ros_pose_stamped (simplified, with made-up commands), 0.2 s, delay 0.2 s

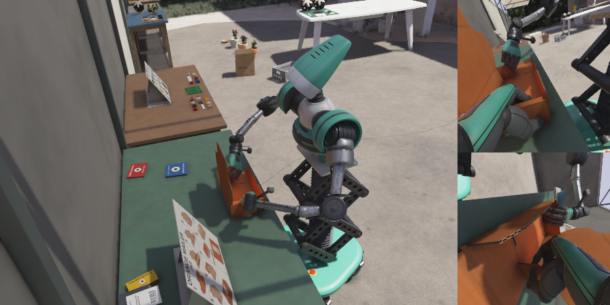R 444 -125 33, 60 14 -79, -20 98 3, 0, tips 16 34 107, 20 48 107, 6 45 63, -10 43 56, -22 42 51. L 370 114 27, -36 -18 -91, -11 98 -15, 4, tips 18 -32 124, 21 -50 125, 5 -52 124, -12 -53 122, -28 -65 109. Base. Camera 722 1332 1122, -16 -83 -53, -97 24 -8
right_pose: {position: {x: 0.4444, y: -0.1254, z: 0.0329}, orientation: {x: -0.092, y: 0.942, z: 0.045, w: 0.321}}
right_gripper: {position: 0.0000}
right_thumb: {thumb_x: 0.0155, thumb_y: 0.0340, thumb_z: 0.1070}
right_index: {index_x: 0.0198, index_y: 0.0477, index_z: 0.1068}
right_middle: {middle_x: 0.0064, middle_y: 0.0449, middle_z: 0.0630}
right_ring: {ring_x: -0.0099, ring_y: 0.0428, ring_z: 0.0560}
right_little: {little_x: -0.0222, little_y: 0.0417, little_z: 0.0512}
left_pose: {position: {x: 0.3695, y: 0.1143, z: 0.0275}, orientation: {x: 0.040, y: -0.977, z: 0.084, w: 0.189}}
left_gripper: {position: 0.0038}
left_thumb: {thumb_x: 0.0178, thumb_y: -0.0320, thumb_z: 0.1244}
left_index: {index_x: 0.0213, index_y: -0.0499, index_z: 0.1245}
left_middle: {middle_x: 0.0052, middle_y: -0.0517, middle_z: 0.1241}
left_ring: {ring_x: -0.0124, ring_y: -0.0531, ring_z: 0.1218}
left_little: {little_x: -0.0284, little_y: -0.0646, little_z: 0.1088}
base: {forward: 0.0000, left: 0.0000, turn_left: 0.000}

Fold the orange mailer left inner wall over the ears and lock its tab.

right_pose: {position: {x: 0.4430, y: -0.1252, z: 0.0285}, orientation: {x: -0.099, y: 0.941, z: 0.048, w: 0.319}}
right_thumb: {thumb_x: 0.0180, thumb_y: 0.0489, thumb_z: 0.0969}
right_index: {index_x: 0.0248, index_y: 0.0287, index_z: 0.0879}
right_ring: {ring_x: -0.0100, ring_y: 0.0429, ring_z: 0.0558}
right_little: {little_x: -0.0219, little_y: 0.0417, little_z: 0.0514}
left_pose: {position: {x: 0.3652, y: 0.1128, z: 0.0263}, orientation: {x: 0.048, y: -0.976, z: 0.088, w: 0.194}}
left_gripper: {position: 0.0000}
left_thumb: {thumb_x: 0.0207, thumb_y: -0.0710, thumb_z: 0.1052}
left_index: {index_x: 0.0189, index_y: -0.0316, index_z: 0.1151}
left_middle: {middle_x: 0.0051, middle_y: -0.0432, middle_z: 0.1192}
left_ring: {ring_x: -0.0116, ring_y: -0.0476, ring_z: 0.1192}
left_little: {little_x: -0.0274, little_y: -0.0646, little_z: 0.1088}
base: {forward: 0.0001, left: 0.0000, turn_left: 0.000}
